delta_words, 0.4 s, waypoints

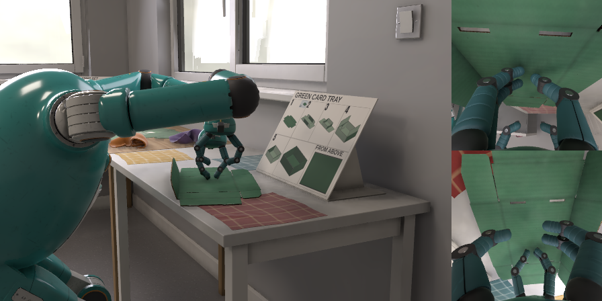R -23 291 1463, -5 100 -1, -100 -5 -9, 45, tips 0 -32 130, 12 31 131, -12 30 131. L -45 340 1572, -1 88 -47, 100 4 5, 11, tips 0 15 145, 12 -12 147, -12 -14 147. Base. Camera 365, 0 17 99, 100 1 0

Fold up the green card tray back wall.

R right 50 down 19 away 11 tipleft 2t500500500i500500500m500500500 L left 10 down 4 near 4 ccw 1 tipright 6 open 5t500500500i500489503m500500500 B500500500
